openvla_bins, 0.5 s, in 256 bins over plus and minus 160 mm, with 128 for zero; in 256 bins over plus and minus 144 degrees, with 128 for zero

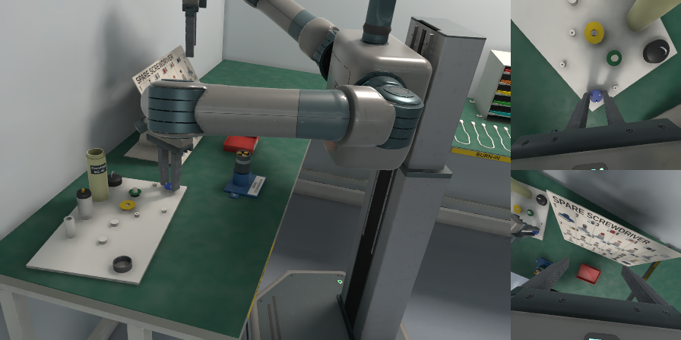R -202 -386 1413, -8 87 49, -7 -50 87, 128. L -238 36 1257, -8 87 49, -80 -35 48, 32. Camera 701, 8 -87 -49

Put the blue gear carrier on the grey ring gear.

128 128 128 128 128 128 255 156 83 112 128 129 129 56
